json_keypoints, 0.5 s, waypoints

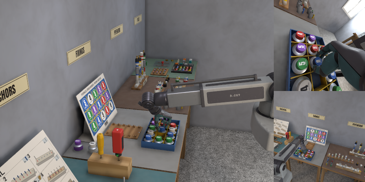R 598 -56 856, -1 0 -100, -66 -75 1, 30, tips 15 24 122, 24 69 123, 6 70 123, -8 29 64, -17 31 56. Base. Camera 428 1379 1639, 20 -91 -36, -98 -21 -1
{"arm": {"points": [598.7, -56.2, 975.6, 614.1, -37.6, 855.4, 581.0, -75.4, 855.8], "thumb": [15.3, 23.9, 122.0], "index": [23.9, 68.5, 123.0], "middle": [6.1, 69.8, 122.7], "ring": [-8.2, 28.6, 64.5], "little": [-17.2, 30.8, 56.2]}, "base": [0.0, 0.0, 0.000]}

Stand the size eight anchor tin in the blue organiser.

{"arm": {"points": [598.4, -56.3, 1006.6, 615.9, -35.2, 886.4, 578.4, -77.9, 886.9], "thumb": [15.3, 21.9, 121.9], "index": [23.9, 72.5, 123.0], "middle": [6.0, 72.8, 122.6], "ring": [-8.2, 30.5, 73.8], "little": [-17.5, 30.4, 66.2]}, "base": [0.0, -0.1, 0.000]}
